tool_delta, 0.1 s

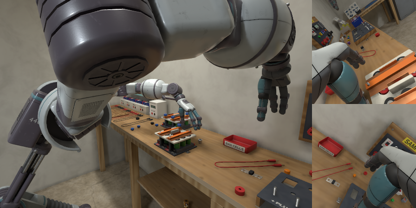R 377 153 551, 0 100 0, 78 0 62, 119, tips 21 -14 152, 30 130 154, 6 130 155. L 188 342 972, 10 99 -14, -55 17 82, 112, tips 9 8 152, 34 -124 155, 9 -124 155. Base. Camera 464, -1 20 98, 100 3 0

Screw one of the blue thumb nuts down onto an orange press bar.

R501499499500500500500m500500500 L518513497500500499496t513496502i500500500m500500500 B500500500
